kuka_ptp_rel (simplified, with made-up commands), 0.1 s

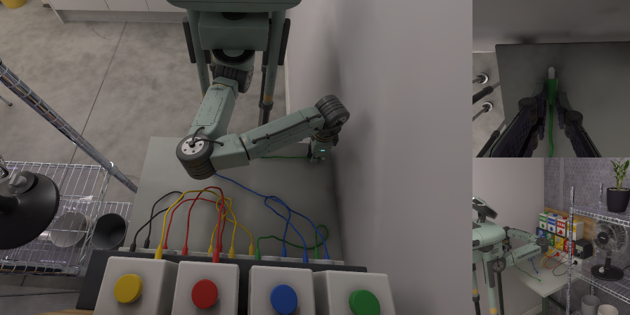R joints 17 97 -75 130 103 -93 26, 460 286 32, 1 8 -100, 100 -3 0, 12. Torso joints 571. Base. Camera 864 55 802, -45 -4 -89, -6 100 -2

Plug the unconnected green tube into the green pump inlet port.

PTP_REL {A1 0.12, A2 0.84, A3 0.97, A4 -0.56, A5 1.24, A6 -0.24, A7 1.56}
GRIP(0.0)
